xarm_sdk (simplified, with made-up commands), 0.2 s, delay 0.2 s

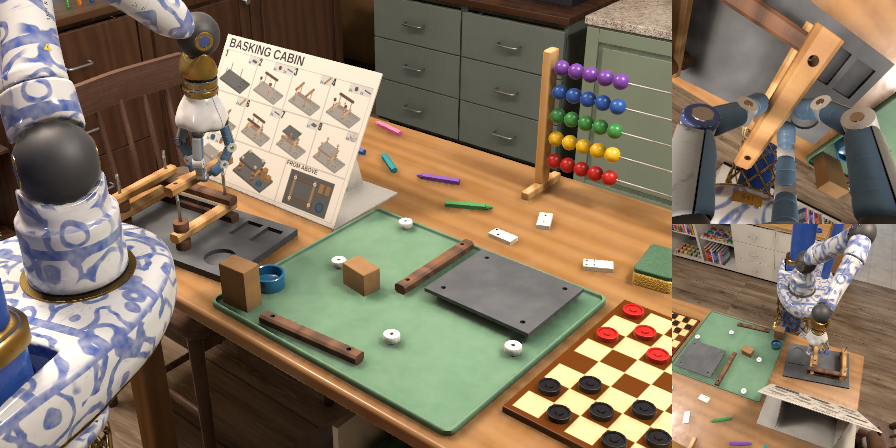R 458 39 143, 1 8 -100, -19 -98 -8, 22, tips 0 -24 147, 14 10 144, -13 10 145. Base. Camera -786 -801 840, 79 37 -48, 41 -91 -4
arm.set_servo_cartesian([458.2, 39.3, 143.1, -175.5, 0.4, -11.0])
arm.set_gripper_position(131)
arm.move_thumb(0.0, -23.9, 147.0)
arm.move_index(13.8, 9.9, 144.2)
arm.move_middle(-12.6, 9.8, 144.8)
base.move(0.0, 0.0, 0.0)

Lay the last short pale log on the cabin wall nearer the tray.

arm.set_servo_cartesian([457.8, 39.6, 135.8, -175.5, 0.4, -11.0])
arm.set_gripper_position(43)
arm.move_thumb(0.0, -15.9, 144.1)
arm.move_index(11.7, 6.5, 142.7)
arm.move_middle(-9.9, 5.4, 142.8)
